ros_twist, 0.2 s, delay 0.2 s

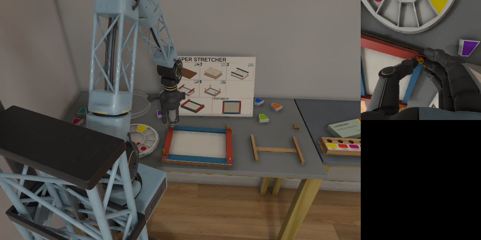R 550 43 66, -1 0 -100, 84 54 0, 12, tips 0 -18 176, 30 16 178, 0 17 178, -30 16 179. Base. Camera -348 -398 864, 72 31 -62, 40 -92 0

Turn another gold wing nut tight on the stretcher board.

twist: {linear: {x: 0.003, y: 0.002, z: 0.000}, angular: {x: -0.04, y: 0.01, z: -1.83}}
gripper: {position: 0.010}
thumb: {thumb_x: 0.000, thumb_y: 0.000, thumb_z: 0.000}
index: {index_x: 0.000, index_y: 0.000, index_z: 0.000}
middle: {middle_x: 0.000, middle_y: -0.005, middle_z: 0.002}
ring: {ring_x: 0.000, ring_y: 0.000, ring_z: 0.000}
cmd_vel: {linear: {x: 0.000, y: 0.000}, angular: {z: 0.00}}
